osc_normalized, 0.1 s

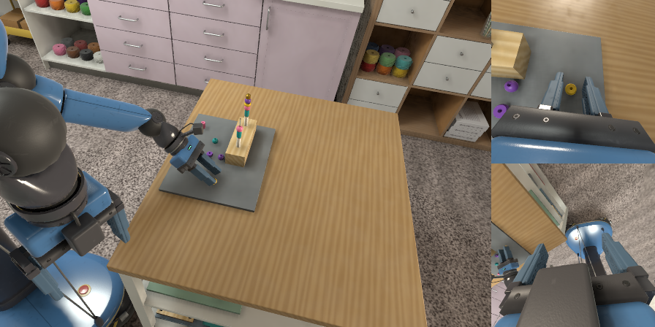R 533 106 344, 0 0 -100, 0 -100 0, 94. L 389 525 40, 72 26 -64, 34 -94 0, 34. Base. Camera 809 43 771, -37 58 -73, 80 60 7

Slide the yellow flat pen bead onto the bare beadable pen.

[0.000, 0.000, 0.000, 0.000, 0.000, 0.000, -1.00, 0.002, 0.001, -0.020, 0.000, 0.000, 0.000, 0.67, 0.000, 0.000, 0.000]
